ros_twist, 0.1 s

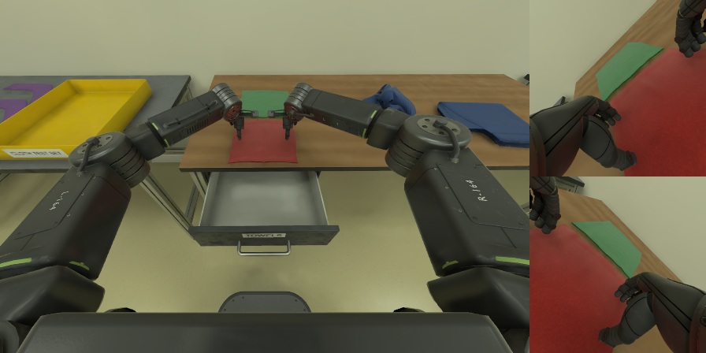R 687 -83 842, 0 0 -100, 100 0 0, 53, tips 13 6 105, 18 72 106, 3 72 105, -10 73 102, -23 75 92. L 686 94 842, 0 0 -100, -100 0 0, 53, tips 12 -7 105, 18 -72 106, 3 -72 105, -10 -72 102, -23 -74 91. Base. Head 0 52. Camera 130 0 1269, 62 0 -79, 0 -100 0

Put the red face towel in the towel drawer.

right_twist: {linear: {x: -0.007, y: 0.004, z: -0.051}, angular: {x: 0.00, y: 0.00, z: 0.00}}
right_gripper: {position: 0.053}
right_thumb: {thumb_x: 0.000, thumb_y: 0.000, thumb_z: 0.000}
right_index: {index_x: 0.000, index_y: 0.000, index_z: 0.000}
right_middle: {middle_x: 0.000, middle_y: 0.000, middle_z: 0.000}
right_ring: {ring_x: 0.000, ring_y: 0.000, ring_z: 0.000}
right_little: {little_x: 0.000, little_y: 0.000, little_z: 0.000}
left_twist: {linear: {x: 0.001, y: -0.003, z: -0.050}, angular: {x: 0.00, y: 0.00, z: 0.00}}
left_gripper: {position: 0.053}
left_thumb: {thumb_x: 0.000, thumb_y: 0.000, thumb_z: 0.000}
left_index: {index_x: 0.000, index_y: 0.000, index_z: 0.000}
left_middle: {middle_x: 0.000, middle_y: 0.000, middle_z: 0.000}
left_ring: {ring_x: 0.000, ring_y: 0.000, ring_z: 0.000}
left_little: {little_x: 0.000, little_y: 0.000, little_z: 0.000}
cmd_vel: {linear: {x: 0.000, y: 0.000}, angular: {z: 0.00}}
head: {pan: 0.00, tilt: 0.00}
